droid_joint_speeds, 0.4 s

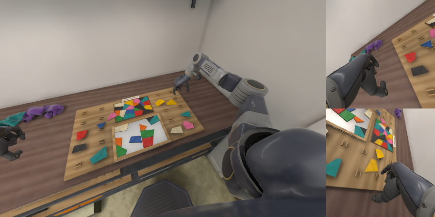R joints 42 83 -84 41 107 -80 -75, 603 -335 915, -5 -16 -99, 33 93 -16, 49, tips 15 3 124, 15 90 125, 6 44 74, -10 40 66, -21 39 59. L joints 94 85 -77 110 73 -71 28, 433 417 1011, 0 0 -100, -98 -19 0, 31, tips 16 -15 107, 16 -78 108, 6 -44 74, -10 -40 66, -21 -39 59. Torso joints 558. Base. Camera 107 -26 1415, 61 -22 -76, -34 -94 0

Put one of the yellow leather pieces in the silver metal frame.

[0.39, -0.08, -0.13, 0.84, -0.21, 0.72, 1.26, 0.67, -0.001, 0.022, -0.020, 0.000, -0.020, -0.017, 0.000, 0.000, -0.003, 0.000, 0.000, -0.002, 0.000, 0.000, 0.000, 0.00, 0.00, 0.00, 0.00, 0.00, 0.00, 0.00, 0.68, 0.000, 0.000, 0.000, 0.000, 0.000, 0.000, 0.000, 0.000, 0.000, 0.000, 0.000, 0.000, 0.000, 0.000, 0.000, 0.000, 0.000, 0.000, 0.000]
